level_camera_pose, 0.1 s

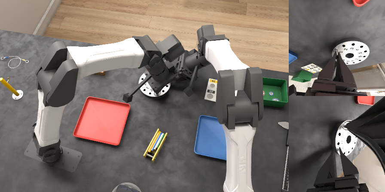R 40 814 487, -67 73 12, -72 -68 14, 15. L -16 795 442, 23 96 13, -48 0 88, 7. Camera 1637, -7 88 47, 100 7 0
R510703372433573512428432514015 L496699360523596513452500588007

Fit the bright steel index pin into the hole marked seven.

R510703372433573512428432514014 L496697360523596513452500588000
